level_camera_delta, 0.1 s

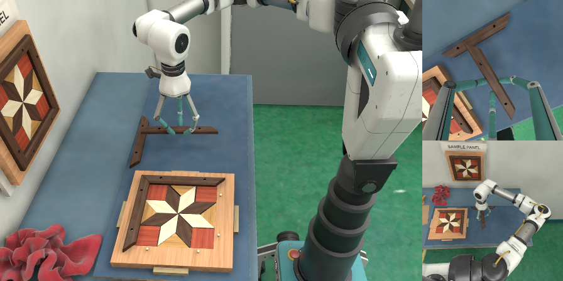R -106 725 794, 0 100 0, 87 0 49, 31, tips 0 -21 199, 21 12 200, -18 10 199. Base. Camera 799, -1 70 72, 100 2 0

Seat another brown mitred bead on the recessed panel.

R517500459500474500485t500502500i494496498m504500499 B500500500
